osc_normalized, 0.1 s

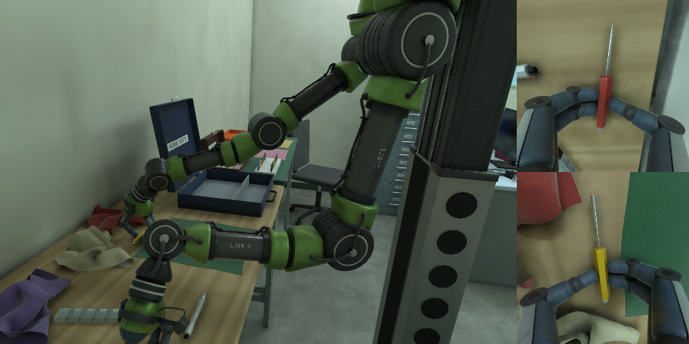R 723 18 820, 0 0 -100, -100 0 0, 12, tips 0 -16 129, 12 13 131, -12 13 131. L 479 431 821, 0 0 -100, 16 99 0, 12, tips 0 15 129, 12 -13 131, -12 -13 131. Base. Camera 219 847 1356, 15 -94 -31, -98 -18 5

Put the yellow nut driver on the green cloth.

[0.000, 0.000, 0.000, 0.000, 0.000, 0.000, 0.84, 0.000, 0.006, -0.004, 0.000, 0.008, -0.001, 0.000, 0.008, -0.001, 0.000, 0.000, 0.000, 0.000, 0.000, 0.000, 1.00, 0.000, 0.000, 0.000, 0.000, 0.000, 0.000, 0.000, -0.006, -0.004, 0.000, 0.000, 0.000]
